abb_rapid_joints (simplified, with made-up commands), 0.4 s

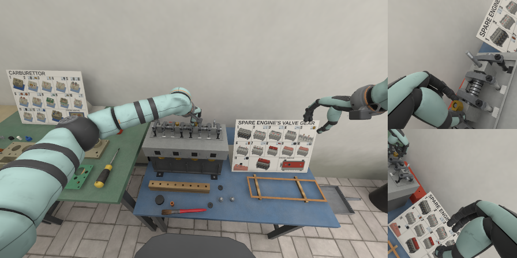R joints 52 100 -39 123 105 -69 53, 427 -330 1168, 0 0 -100, 98 21 0, 36, tips 12 15 104, 18 64 106, 3 63 105. L joints 72 32 -65 81 72 -72 63, 575 26 1008, -1 1 -100, -91 40 1, 8, tips 12 -25 104, 15 -55 105, 6 -37 56. Torso joints 337. Base. Head 3 43. Camera 96 3 1469, 69 4 -72, 6 -100 0
T_ROB_R: MoveAbsJ [52.0,100.2,-38.6,123.3,105.0,-69.3,53.3], v10, fine, tool0;
T_ROB_R: g_MoveTo 35.7;
T_ROB_R: Set_thumb [12.5,15.2,104.3];
T_ROB_R: Set_index [17.9,63.8,105.6];
T_ROB_R: Set_middle [3.2,63.3,105.4];
T_ROB_L: MoveAbsJ [71.9,32.4,-65.3,81.2,71.7,-72.2,62.9], v10, fine, tool0;
T_ROB_L: g_MoveTo 8.5;
T_ROB_L: Set_thumb [11.6,-25.0,104.2];
T_ROB_L: Set_index [15.1,-55.1,105.4];
T_ROB_L: Set_middle [5.5,-37.0,56.2];
Set_torso [337.1];
Set_base [0.0,0.0,0.0];
Set_head [3.4,43.4];

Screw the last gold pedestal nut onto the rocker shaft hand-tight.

T_ROB_R: MoveAbsJ [52.0,100.3,-38.6,123.4,105.0,-69.2,53.3], v10, fine, tool0;
T_ROB_R: g_MoveTo 35.6;
T_ROB_R: Set_thumb [12.6,15.7,104.3];
T_ROB_R: Set_index [17.8,63.0,105.5];
T_ROB_R: Set_middle [3.2,62.5,105.3];
T_ROB_L: MoveAbsJ [76.4,19.9,-67.4,72.3,73.5,-110.3,127.2], v150, fine, tool0;
T_ROB_L: g_MoveTo 0.7;
T_ROB_L: Set_thumb [12.7,-32.8,102.1];
T_ROB_L: Set_index [13.5,-48.0,103.1];
T_ROB_L: Set_middle [5.5,-37.0,62.2];
Set_base [0.1,0.1,0.0];
Set_head [3.4,43.6];
